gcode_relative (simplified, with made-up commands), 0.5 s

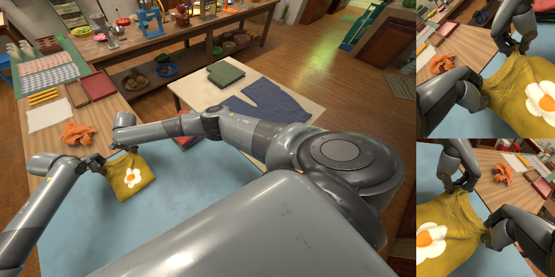R 575 148 73, -25 -9 -96, 77 59 -25, 2, tips 17 42 121, 25 60 124, 6 62 124, -13 56 121. L 538 287 70, -26 -6 -96, -96 12 25, 2, tips 17 -42 121, 25 -61 124, 6 -61 124, -13 -56 121. Base. Camera 113 -32 685, 49 -25 -83, -46 -89 0

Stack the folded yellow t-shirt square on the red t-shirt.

T1 G91 G1 X-20.9 Y-10.1 Z63.0 A1.6 B-2.2 C-0.2 S0.0
T2 G91 G1 X-20.1 Y-9.9 Z62.1 A-0.3 B-2.2 C0.1 S0.3
